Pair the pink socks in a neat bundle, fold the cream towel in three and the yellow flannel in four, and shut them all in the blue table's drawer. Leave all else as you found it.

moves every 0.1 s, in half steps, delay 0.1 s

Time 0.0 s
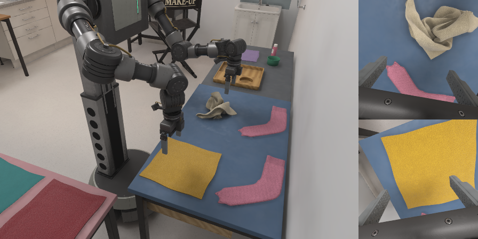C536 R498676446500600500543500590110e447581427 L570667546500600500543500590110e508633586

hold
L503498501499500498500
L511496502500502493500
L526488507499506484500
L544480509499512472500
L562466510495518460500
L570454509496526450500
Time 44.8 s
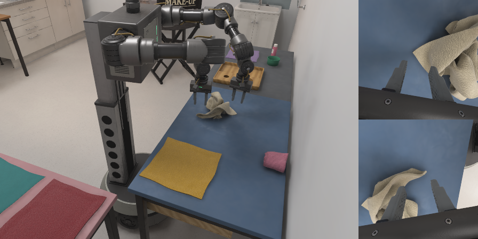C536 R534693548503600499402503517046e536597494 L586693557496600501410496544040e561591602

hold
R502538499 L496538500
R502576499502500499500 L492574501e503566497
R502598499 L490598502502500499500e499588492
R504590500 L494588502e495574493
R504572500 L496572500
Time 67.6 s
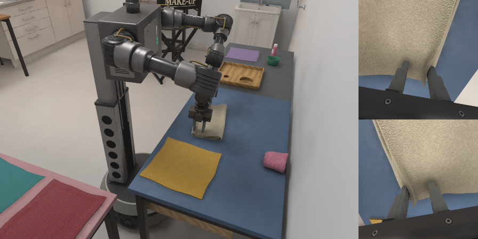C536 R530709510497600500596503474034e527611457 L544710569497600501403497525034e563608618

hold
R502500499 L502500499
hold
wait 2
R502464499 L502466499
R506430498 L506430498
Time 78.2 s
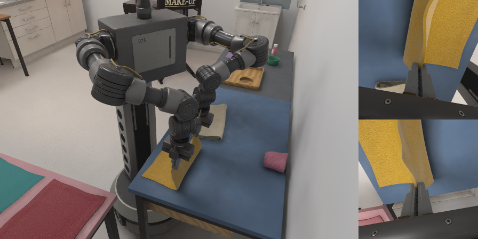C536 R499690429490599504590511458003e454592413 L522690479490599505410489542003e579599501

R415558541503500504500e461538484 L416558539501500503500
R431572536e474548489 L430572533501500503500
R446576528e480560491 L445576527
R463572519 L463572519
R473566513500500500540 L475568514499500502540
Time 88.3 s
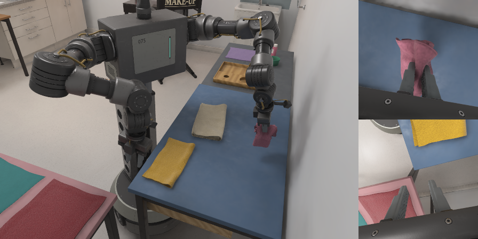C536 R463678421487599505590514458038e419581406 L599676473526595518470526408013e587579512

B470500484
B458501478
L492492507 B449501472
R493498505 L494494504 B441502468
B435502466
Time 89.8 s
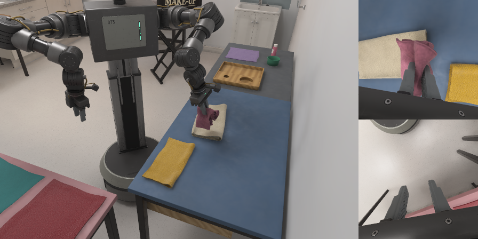C536 R391678492490599508575513435038e345581489 L536675503530595510446526420013e536579543

B499500488
B501500472
R496500499 L496500497 B501500453
B500500439
L490494501 B500500431
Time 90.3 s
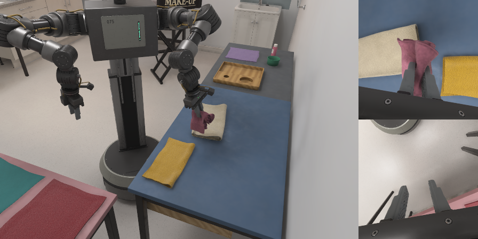C536 R383678495490599510570514430038e335581497 L528677496530595508440526424013e530579537

B500500429
R500500500 B500500434
R504500500 B500500443
B500500457
B500500474
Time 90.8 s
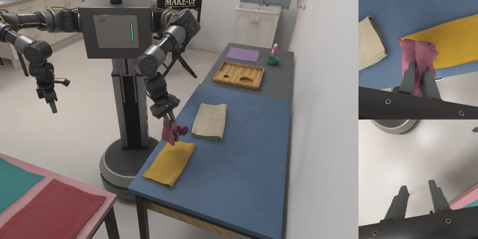C536 R353678508493599512552514416038e309581520 L495676475532595501424526440013e507579514

R502500500 L502500502
R506498497 L506500501
hold
hold
hold
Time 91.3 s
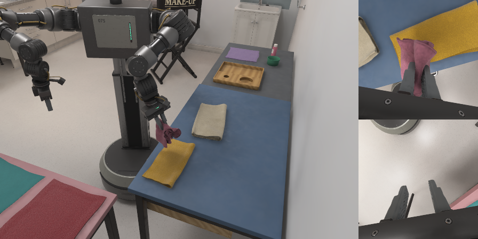C536 R349678511493599512548514413038e305581525 L489676472532595499422526444013e503579511

hold
hold
hold
hold
hold
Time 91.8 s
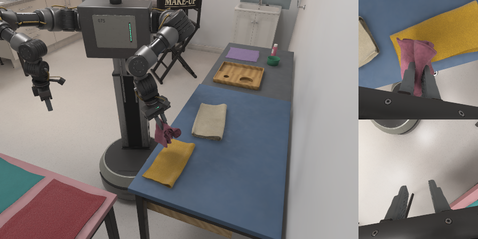C536 R349678511493599512548514413038e305581525 L489676472532595499422526444013e503579511

hold
hold
hold
hold
hold
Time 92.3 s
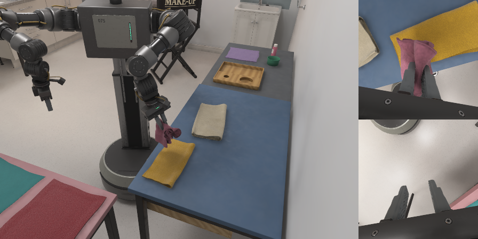C536 R349678511493599512548514413038e305581525 L489676472532595499422526444013e503579511

R542518498497524494500
R582538494496550486500
R612554492495568480500
R615554488493570481500
R615552488493570481500
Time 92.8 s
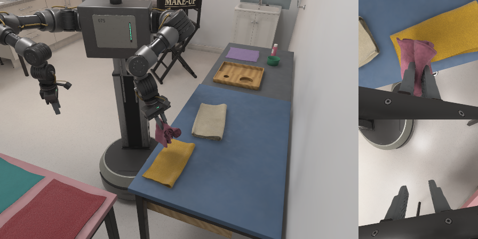C536 R361684510503599511526510404038e308588522 L489676473532595499422526444013e503579511

R616550490495570480497e541564474
R616550490497568478500e543564474
R616552490499568478500e542570480
R613552488503568475500e542574484
R614550490507568475500
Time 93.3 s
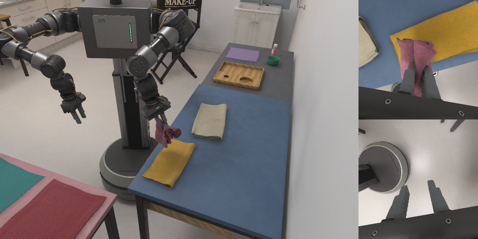C536 R388696508522598501472507404035e318603516 L489676473532595499422526444013e503579511

R616552490510566472500
R616550490512566470500
R613550488512564470500
R614550490514564470500
R613548488516562469500
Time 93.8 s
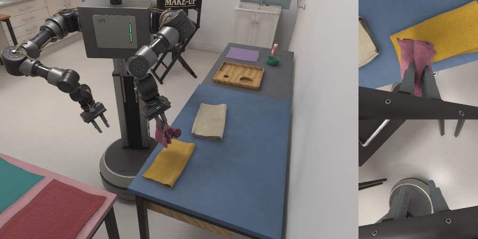C536 R414708506540591493430525433035e328623514 L489676472532595499422526444013e503579511

R614550490520562467497
R613548488523560466500e555594529
R614550490525558464500e557594534
R614548490527556462500
R612550490529556462500
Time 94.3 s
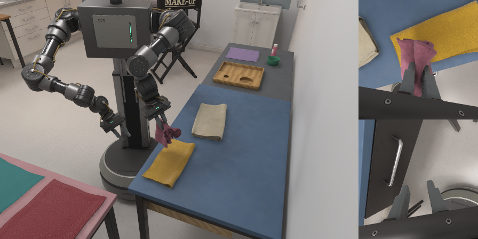C536 R441719503557581484418553478032e341644519 L489676472532595499422526444013e503579511

R611548488529554462500
R604544489525552464500
R572530494517536475500
hold
R506502497
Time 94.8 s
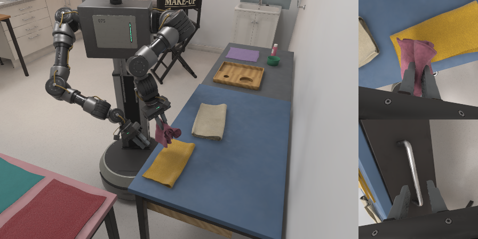C536 R465730501569568475436574523032e357664532 L489676472532595499422526444013e503579511

hold
hold
hold
hold
hold
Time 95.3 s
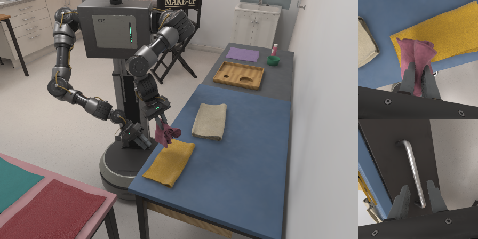C536 R466730501569567473437574524032e358665532 L489676472532595499422526444013e503579511

hold
hold
hold
hold
R529522488
R553542478
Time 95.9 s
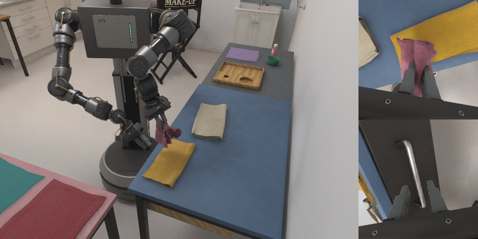C536 R466730501569567473437574524032e358665532 L489676472532595499422526444013e503579511

R563552477
R550544481
R529528490
hold
hold
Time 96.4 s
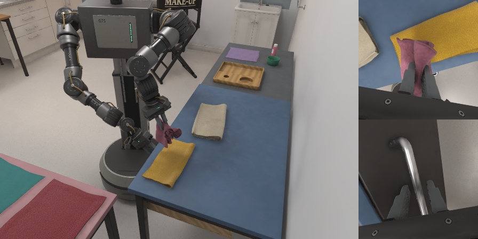C536 R477739497569567474437574524032e375666536 L489676472532595499422526444013e503579511

R498500500500502500484
R500500500
hold
hold
R500498500500500498484
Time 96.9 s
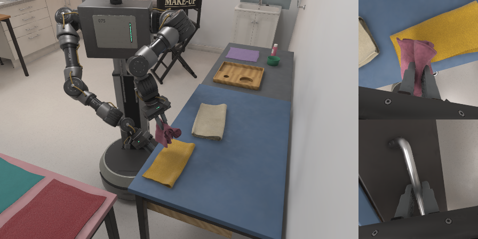C536 R477739497569567473438574524016e375666536 L489676472532595499422526444013e503579511

hold
R500498500
R500498500500500500500
R496498501
R484498504
R465498513
R433498526
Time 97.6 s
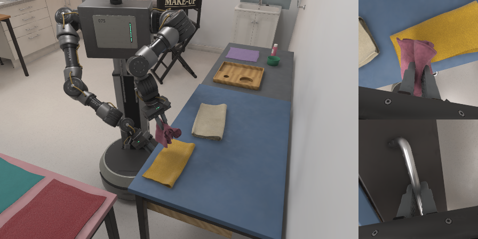C536 R477739497570567473438575524012e375666536 L489676472532595500422526444013e503579511

R404498538 L493498507500500500500
R387498544e375508502 L475500536500494502500
R385500545 L457504569501488504500
R387500544 L446508588501484506500e503486504
R387500544 L447512594503482506500e496486503
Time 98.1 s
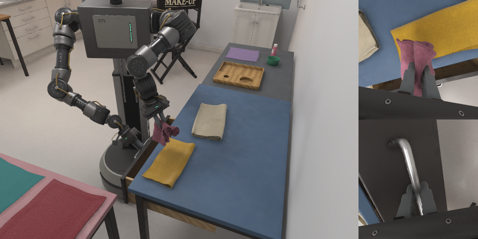C536 R458739504570566473438575524012e352669536 L486677477531595501423525441013e504579511

R387500544 L445512593503480506500e494492501
R387500544 L443512593503480506500e498506498
R387500544 L443510593501482508500e495514497
R387500544 L445512593503482508500e491516495
R387500544 L447512592503482508500e489514495
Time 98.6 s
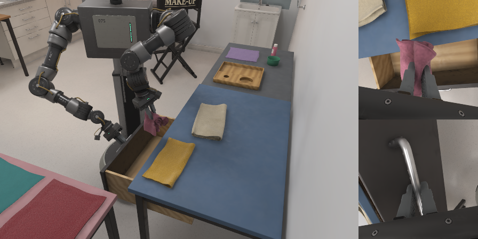C536 R434739513570566473438575523012e327668542 L473680499525597506432522430013e503578511

R385500545 L445512593503480506500
R385500545 L442510591501480506500
R385500545 L443510593501480506500
R391500542 L445512593503482508500
R396500539 L447512592503482508500
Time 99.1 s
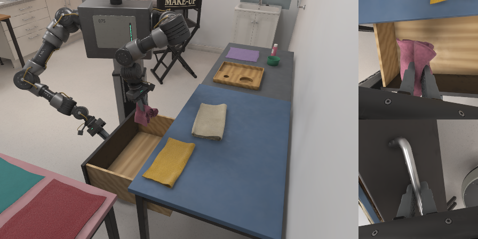C536 R409739523570566473438575523012e305663552 L460683520519598510443520420013e498582509

R412500533e439464537 L446512591503480506500
R429500526 L444512591501480506500
R454500517 L444512591501480506500
L444512591503480508500e435526499
L446512589503480508500e430524502
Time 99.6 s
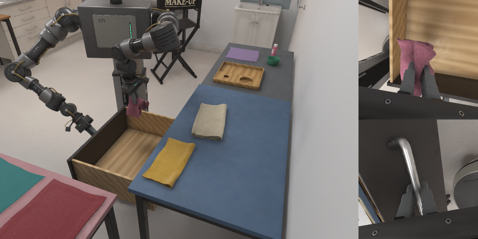C536 R392739529570566473438575523012e293657560 L448686541512598514454518413013e487589507

L449512584503482506500e426528505
L466508557501488504500
L484502527
hold
L500500500502498500500
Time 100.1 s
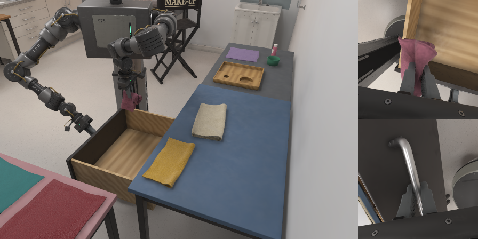C536 R392739529570566473438575524012e293657560 L438688557506599516464517408012e474594508

hold
hold
hold
hold
hold
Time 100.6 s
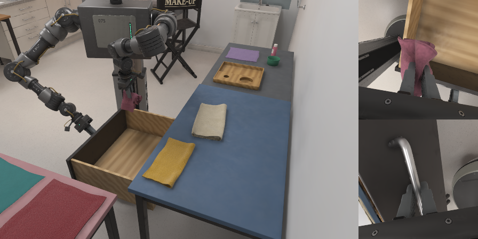C536 R392739529570566473438575524012e292657560 L438688557506598517464518408012e474594508

hold
hold
hold
hold
hold
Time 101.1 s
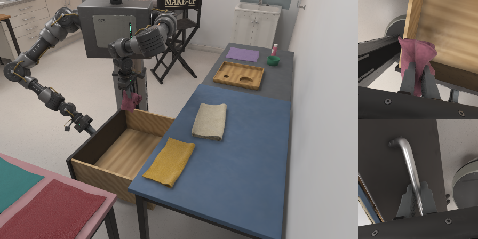C536 R392739529570566473438575524012e292657560 L438688557506598517464518408012e474594508

hold
hold
hold
hold
hold
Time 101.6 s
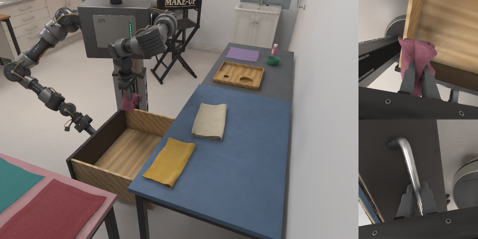C536 R392739529570566473438575524012e292657560 L438688557506598517464518408012e474594508

hold
hold
hold
hold
hold
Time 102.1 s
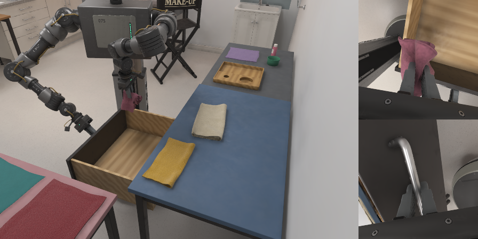C536 R392739529570566473438575524012e292657560 L438688557506598517464518408012e474594508

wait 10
L498540502501500496500
L499582504503500493500
L499612506505500491500
L499616504505500491500
L499614506505502491500
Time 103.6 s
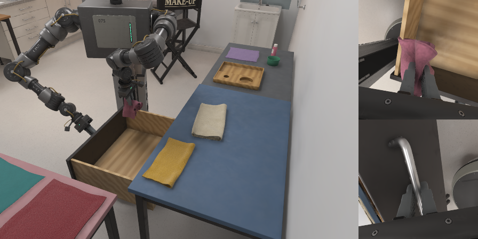C536 R392739529570566473438575524012e292657560 L438703557510598519465522409012e472606508

L499614506505502491500e480590519
L499612506505502491500
L496612503505500491500e488594530
L498612500507500491500e497602535
L495608493505500493500e502602540
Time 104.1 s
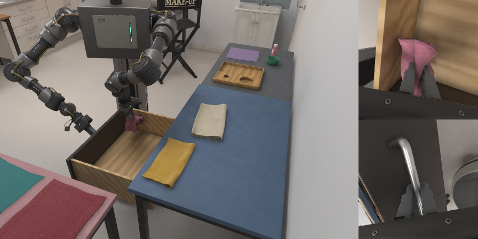C536 R392739529570566473438575524012e292657560 L438730558518596524465529411012e468628513

L491598479505500495500e500588540
L485588466504500497500e491568536
L479570449500500498500e488550530
L475554437494500501500e485534522
L472536429490500503500
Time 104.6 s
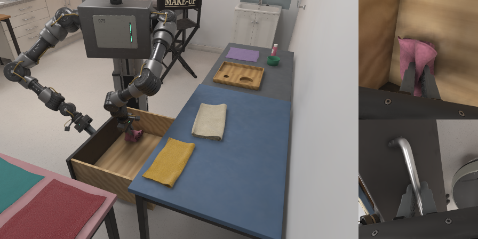C536 R392739529570566473438575524012e292657560 L435751551521594527466533412012e467647521

L469530428490500503500e482510515
L469524426488500504500e478512515
L472524429490500503540
L478516443492500503540
L482506458496500503540
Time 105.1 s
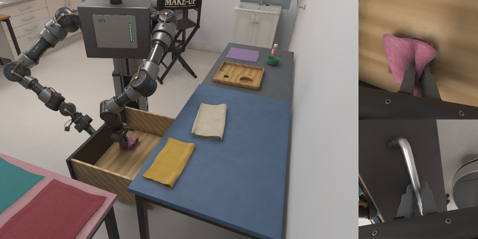C536 R392739529570566473438575524012e293657560 L429757535519596520465526410012e462651525

L491500477496500501540
L495500491498500500528
hold
hold
hold
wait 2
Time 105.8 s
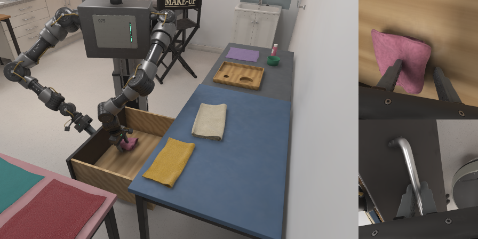C536 R392739529570566473438575524012e292657560 L427758530518596519465524410058e459651526

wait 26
L500456500
L500412500
L500378498
L500376500e527418452
L500376500e513396452
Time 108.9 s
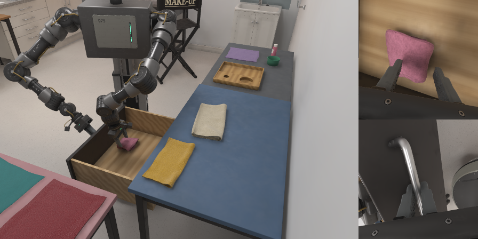C536 R392739529570566473438575524012e292657560 L427745530518597518465524409058e464644520

L500376500e504378455
L506376499e503372461
L515380494e516372469
L542394484498498500500e540392472
L569414472496498503500e573412475
